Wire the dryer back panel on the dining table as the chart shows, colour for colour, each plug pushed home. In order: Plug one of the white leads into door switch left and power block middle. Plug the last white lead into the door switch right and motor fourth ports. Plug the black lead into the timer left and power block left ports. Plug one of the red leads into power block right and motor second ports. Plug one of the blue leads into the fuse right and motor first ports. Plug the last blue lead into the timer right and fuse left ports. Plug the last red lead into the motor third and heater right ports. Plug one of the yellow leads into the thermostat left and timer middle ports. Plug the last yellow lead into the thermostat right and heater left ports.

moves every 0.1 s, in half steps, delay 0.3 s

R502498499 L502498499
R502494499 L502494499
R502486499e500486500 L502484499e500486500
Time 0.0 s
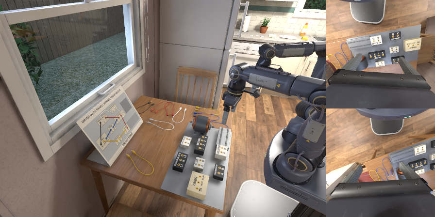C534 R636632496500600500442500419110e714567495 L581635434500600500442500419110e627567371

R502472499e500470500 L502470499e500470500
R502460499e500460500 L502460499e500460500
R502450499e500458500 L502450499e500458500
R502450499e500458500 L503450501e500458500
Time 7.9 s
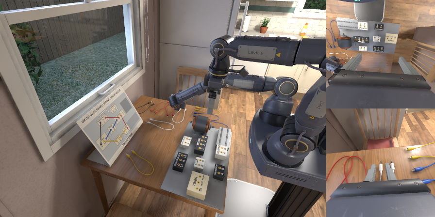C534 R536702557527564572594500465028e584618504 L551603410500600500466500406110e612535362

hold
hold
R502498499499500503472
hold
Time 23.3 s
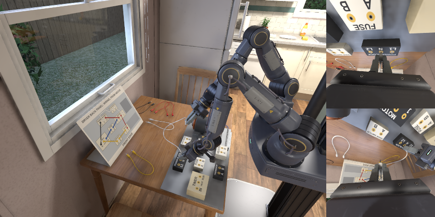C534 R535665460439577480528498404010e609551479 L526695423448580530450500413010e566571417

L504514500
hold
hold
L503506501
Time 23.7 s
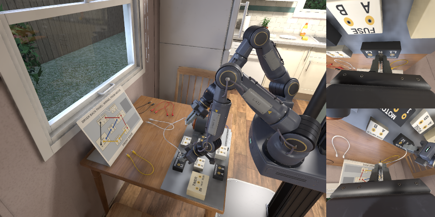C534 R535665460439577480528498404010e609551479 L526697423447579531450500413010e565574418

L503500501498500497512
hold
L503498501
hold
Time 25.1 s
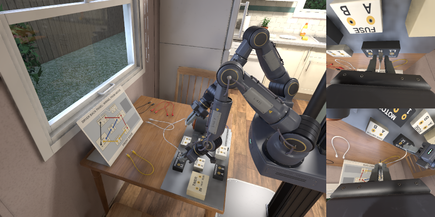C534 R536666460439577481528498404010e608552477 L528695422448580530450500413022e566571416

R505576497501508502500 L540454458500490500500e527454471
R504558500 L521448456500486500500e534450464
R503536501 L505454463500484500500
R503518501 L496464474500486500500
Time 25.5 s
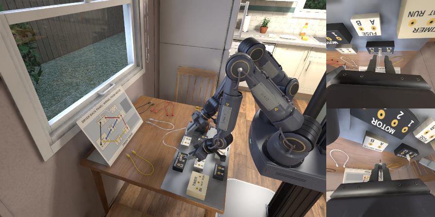C534 R537683457437577486520499402010e599564461 L537685416448580530451500413022e571562413

R503506501 L496480486500492500500
hold
hold
hold
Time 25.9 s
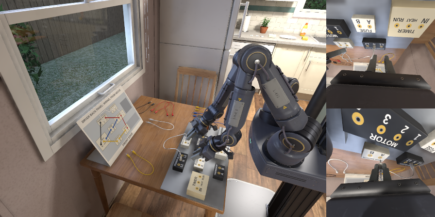C534 R537693457437576487519499402010e595572457 L539676408445580524461500408022e579552405

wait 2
R502504499
R503508501
R503512501
R503514501
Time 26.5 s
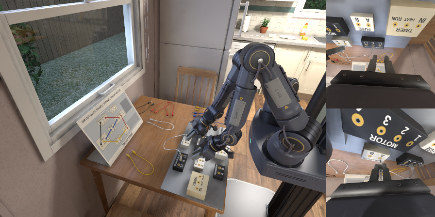C534 R537693457437576487519499402010e594573457 L539675407445580523462501408022e579551405

R503518501
R506522501
R506520501
R506522501
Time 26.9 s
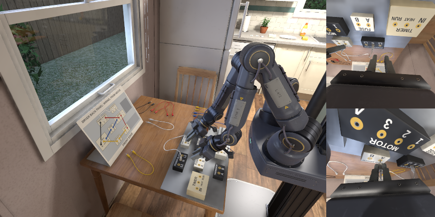C534 R537695457436576487519499402010e593575456 L539675407445580523462501408022e579551405

hold
hold
R503504501501500494500
R503498501501500494511
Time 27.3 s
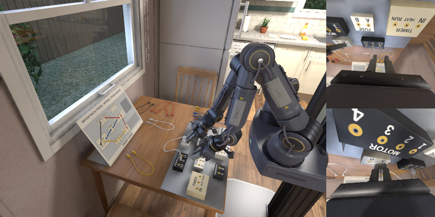C534 R537698457435575487519499402010e592578456 L539675407445580523462501408022e579551405

hold
hold
L503498501
hold
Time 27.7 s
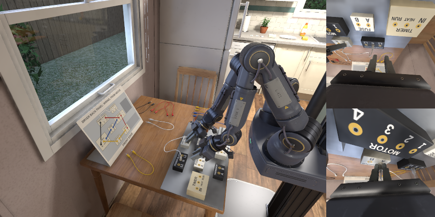C534 R537698457437576487519499402010e592577456 L539675407445580523462501408022e579551405

hold
hold
hold
R508488502
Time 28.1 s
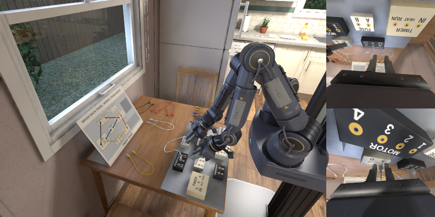C534 R537698457437577487519499402021e592577456 L539675407445580523462501408022e579551405

R519476504
R535462506
R549454509
R557454516
R555456519503498501519
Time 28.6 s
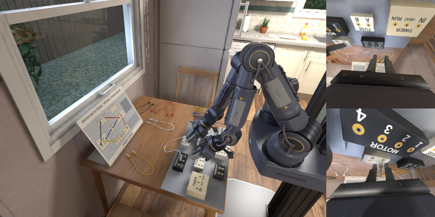C534 R540694458437577487519499402021e595572457 L539675407445580523462501408022e579551405

R526460526511492502500
R493466530519484504500
R471470533529476505500
R461472532539470506500e513496468
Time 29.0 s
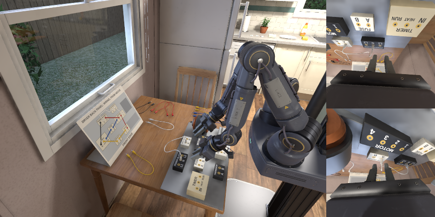C534 R550685461437577488519500402021e600564458 L539675407445580523462501408022e579551405

R457474532545468507500e510506456
R455478533545468507500e506514458
R456484535545470504500
R454486536547470503500
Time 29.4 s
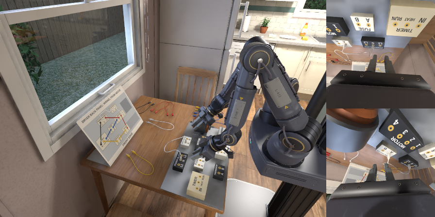C534 R545679467436576493535521409021e604560456 L539675407445580523462500408022e579551405

R453490535547470503500
R454496536547472503500
R454498536548472500500
R454500536548472498500
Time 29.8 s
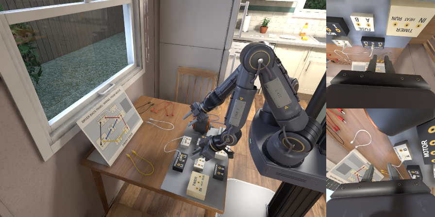C534 R535675475433575504553551433040e605564447 L539675407445580523462501408022e579551405

R454502536547474496500
R454504536546474494500
R454506536548474493500
R456506535547474492500
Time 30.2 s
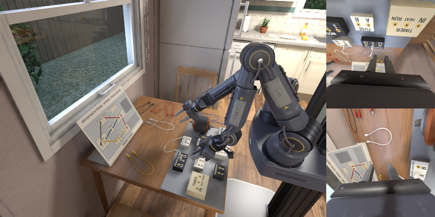C534 R524675483431571515565569469040e602574439 L539675407445580523462501408022e579551405

R456508535546474490500
R456510535546474487500
R458510534545474485500
R456510535544474484500
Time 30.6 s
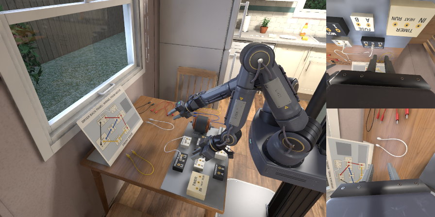C534 R513676490431567526571570509040e598586435 L539675407445580523462501408022e579551405

R458512534540474481500
R458514531539472480500
R456516531537468479500
R456518531533464481500
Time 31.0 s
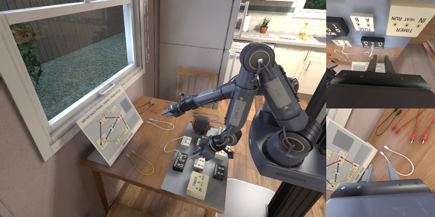C534 R503679498432564535573551546040e593594439 L539675407445580523462501408022e579551405

R456518528530460483500
R459524521527458483500
R461532520523462488500
R464542518521466492500
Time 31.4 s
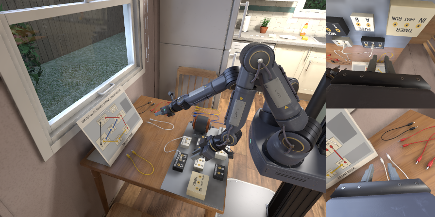C534 R493683505433564538564523573040e585594457 L539675407445580523462501408022e579551405

R471546511512476497500
R481534507503486501500
R493520500
hold
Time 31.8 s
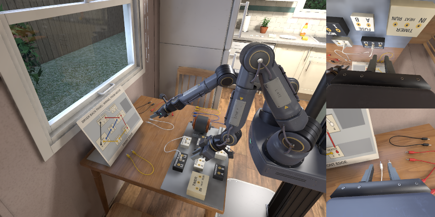C534 R482692510430565530539500592040e581603478 L539675407445580523462501408022e579551405

hold
hold
hold
hold
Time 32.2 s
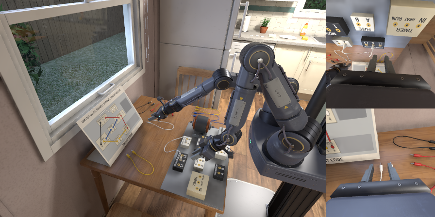C534 R480695511428564527536500593040e580606480 L539675407445580523462501408022e579551405

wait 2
R503508501500500500488
R501518502500502500500
R498528504
R494534506500502500500
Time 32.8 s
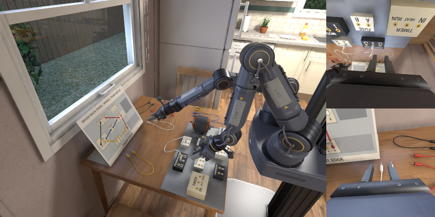C534 R480696510428564527535500593040e580606480 L539675407445580523462501408022e579551405

R493532504
R495526503
R498518501
R501510502
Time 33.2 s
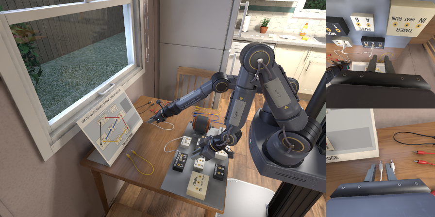C534 R479703511429565528537500593028e580615486 L539675407445580523462501408022e579551405

hold
hold
hold
R503500501500500500471
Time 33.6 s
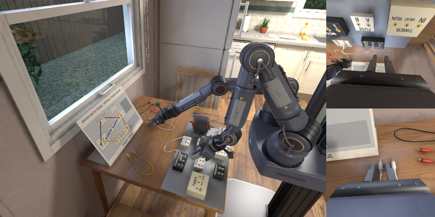C534 R478706512429565528537500593028e580619487 L539675407445580523462501408022e579551405

hold
hold
hold
hold
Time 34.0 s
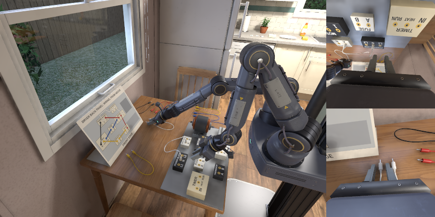C534 R478706512429565528537500593028e580619487 L539675407445580523462501408022e579551405

hold
R504498500
hold
hold
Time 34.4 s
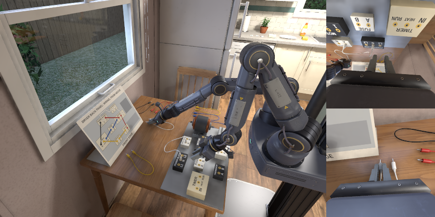C534 R478706512429565528537500593010e580620487 L539675407445580523462501408022e579551405

R504486500
R504472500
R503448498498502501500
R506428498496504500500
R511412498485512502500
R511406495474520504500
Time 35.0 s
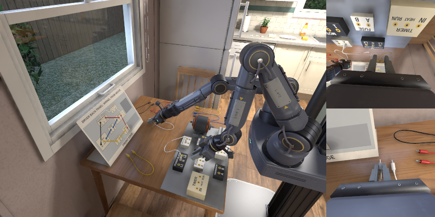C534 R478703512429565528537500593010e580613487 L539675407445580523462501408022e579551405

R511408495465528505500
R512410497459534507500
R511410498455536507500
R510412496457534506500
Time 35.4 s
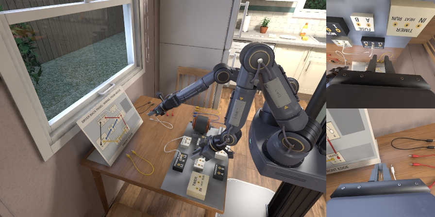C534 R479686511430566527545511589010e582599489 L539675407445580523462501408022e579551405

R510410496457536506500
R511410495458538505500
R513412494460538504500
R515412493460538504500
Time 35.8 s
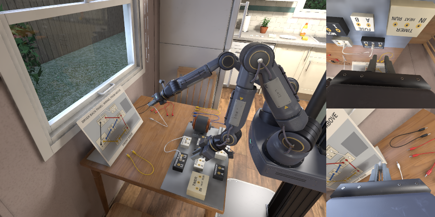C534 R481666510433571523564539566010e588585498 L539675407445580523462501408022e579551405

R515410493460540504500
R516412492460538504500
R521410492460540504500 L500494500
R525416491462540500500 L499486503500502500538
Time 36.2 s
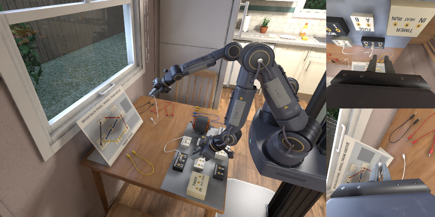C534 R483647509437575519577557529010e594575502 L539675407445580523462501408022e579551405

R527412490462542500500 L499462510500506500500
R529414489462542500500 L497434518500510500500
R533414488462542500500 L495412529499512498500
R536416486464542499500 L491404541497514499500
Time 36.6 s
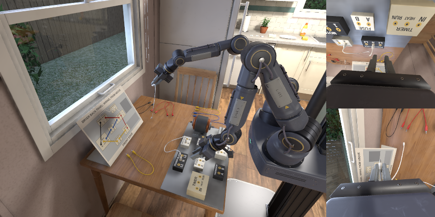C534 R487628507440579514578561487010e599567502 L539674408445580523461501408022e580550403

R539422487466542498500 L486416556498516501500
R540420484464544499500 L479428575500516500500
R542422485466544498500 L474450590499516498500
R546424483466544495500 L473470600500516500500
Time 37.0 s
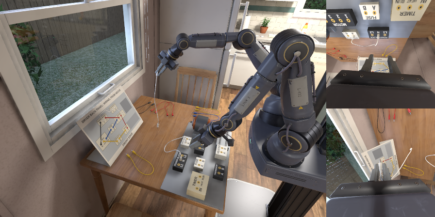C534 R494609505444583510567552447010e605559501 L537657414448581528453500412049e597537388

R547424484466544495500 L471484604500514500500
R549424483468544494500 L471492604500514500500
R550424482468546494500 L472498608503516501500
R545430481471542495500 L471500606503516501500
